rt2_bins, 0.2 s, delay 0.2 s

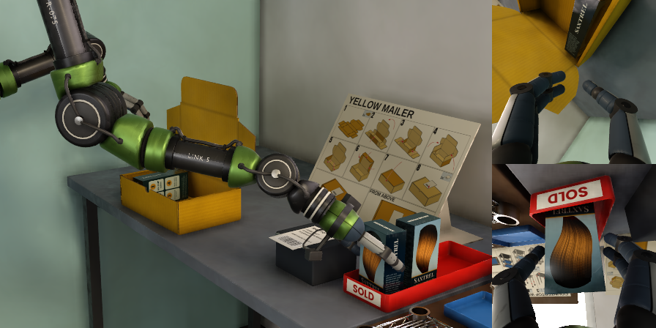R 510 -631 887, 73 -13 -67, 17 99 0, 89, tips 0 -53 145, 12 52 147, -12 53 147. L 481 160 981, 57 -41 -71, -21 76 -61, 26, tips 0 22 145, 12 -21 147, -12 -21 147. Base. Camera -445 -1479 1398, 59 76 -27, 79 -61 0

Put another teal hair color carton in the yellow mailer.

0 128 128 128 128 128 128 88 128 133 128 128 124 128 128 124 128 128 128 128 128 128 128 204 128 128 128 128 128 128 128 128 128 128 128 128
